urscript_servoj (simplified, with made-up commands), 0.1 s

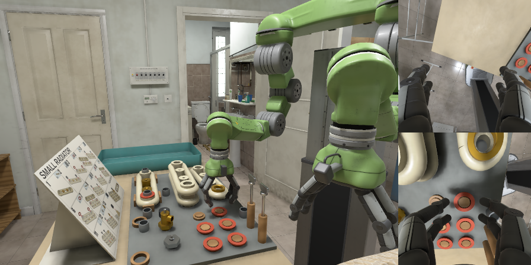R joints -8 -43 72 73 134 129 -17, 385 -156 69, 0 0 -100, -93 36 0, 55, tips 19 -36 146, 18 36 146, -18 35 147, -18 -36 147. L joints 8 -27 94 49 69 -158 150, 461 253 210, 0 0 -100, 0 -100 0, 126, tips 18 74 147, 18 -74 147, -18 -74 147, -18 74 147. Torso joints 835. Base. Camera 849 405 458, -55 -81 -21, -82 57 -2
right: servoj([-0.1377, -0.7429, 1.2601, 1.2748, 2.3340, 2.2475, -0.3030])
right: rq_move(143)
right: set_thumb([0.019, -0.036, 0.146])
right: set_index([0.018, 0.036, 0.146])
right: set_middle([-0.018, 0.035, 0.147])
right: set_ring([-0.018, -0.036, 0.147])
left: servoj([0.1431, -0.4657, 1.6422, 0.8548, 1.1957, -2.7538, 2.6228])
left: rq_move(0)
left: set_thumb([0.018, 0.074, 0.147])
left: set_index([0.018, -0.074, 0.147])
left: set_middle([-0.018, -0.074, 0.147])
left: set_ring([-0.018, 0.074, 0.147])
set_torso([0.835])
set_base([0.000, 0.000, 0.0000])

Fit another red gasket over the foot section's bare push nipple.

right: servoj([-0.1372, -0.7234, 1.2173, 1.2731, 2.3595, 2.2066, -0.2779])
right: rq_move(142)
right: set_thumb([0.019, -0.035, 0.146])
left: servoj([0.1429, -0.4649, 1.6422, 0.8539, 1.1957, -2.7539, 2.6230])
set_base([0.000, 0.000, -0.0001])
